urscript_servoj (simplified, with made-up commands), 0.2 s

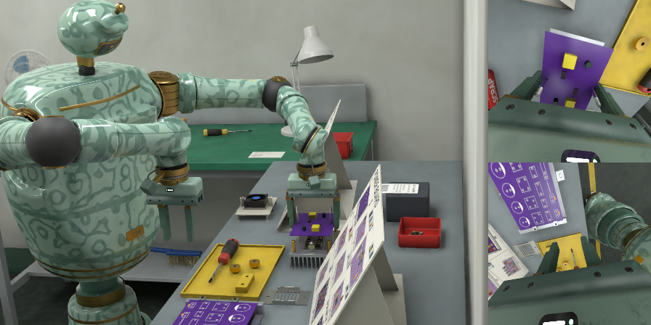R joints 110 27 -106 123 -112 91 -43, 361 -80 175, -1 -1 -100, -95 -32 1, 42. L joints 87 53 -94 100 110 -95 9, 479 280 85, -1 1 -100, -93 -36 1, 97. Torso joints 334. Base. Camera 1336 -1172 754, -56 78 -29, 82 56 -8
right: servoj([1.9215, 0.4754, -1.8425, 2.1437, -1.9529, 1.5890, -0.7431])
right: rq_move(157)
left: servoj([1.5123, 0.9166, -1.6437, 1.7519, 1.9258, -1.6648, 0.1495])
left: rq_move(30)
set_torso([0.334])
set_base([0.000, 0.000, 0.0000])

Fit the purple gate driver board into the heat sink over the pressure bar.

left: servoj([1.4839, 0.9099, -1.6446, 1.7387, 1.8954, -1.6381, 0.1358])
left: rq_move(53)
